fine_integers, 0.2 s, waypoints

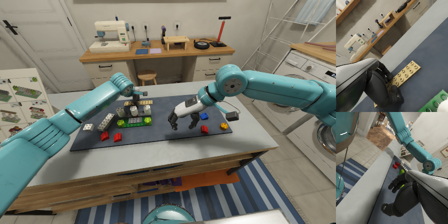R 412 -99 961, 0 0 -100, 18 98 0, 43, tips 15 18 124, 24 75 125, 6 75 125. L 666 106 874, 0 0 -100, -100 3 0, 10, tips 17 -29 107, 18 -64 108, 6 -43 75. Base. Head -7 47. Camera 165 -10 1317, 68 -8 -73, -12 -99 0
41159,-9850,96122,-2785,-31275,-26,4250,1500,1782,12382,2368,7539,12499,623,7527,12485,66573,10607,87370,21812,-22559,-4,998,1742,-2887,10650,1794,-6431,10781,638,-4339,7453,0,0,0,-1198,8217

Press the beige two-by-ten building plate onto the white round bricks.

41168,-9846,96106,-2784,-31272,-26,4271,1508,1769,12383,2364,7547,12496,618,7607,12492,66561,10507,87070,21804,-22565,2,1001,1808,-2908,10685,1762,-6362,10746,634,-4324,7481,0,3,0,-1173,8219
